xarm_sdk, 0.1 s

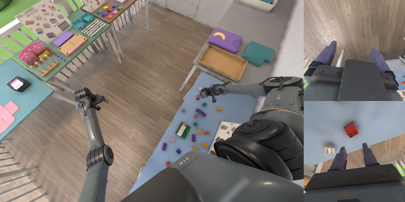R 281 -609 835, 30 5 -95, -16 99 0, 44. L 607 188 980, 0 0 -100, 0 -100 0, 94. Base. Camera 205 -28 1732, 27 -17 -95, -53 -85 0
right.set_servo_cartesian([280.6, -608.8, 834.6, 180.0, 17.6, -170.7])
right.set_gripper_position(394)
left.set_servo_cartesian([606.6, 188.4, 979.5, -180.0, 0.0, 0.0])
left.set_gripper_position(850)
base.move(0.0, 0.0, 0.0)

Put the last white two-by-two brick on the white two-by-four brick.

right.set_servo_cartesian([305.6, -655.7, 828.5, 180.3, 19.8, -183.6])
left.set_servo_cartesian([606.8, 188.2, 979.5, -180.0, 0.0, 0.0])
base.move(-0.1, 0.0, 0.0)
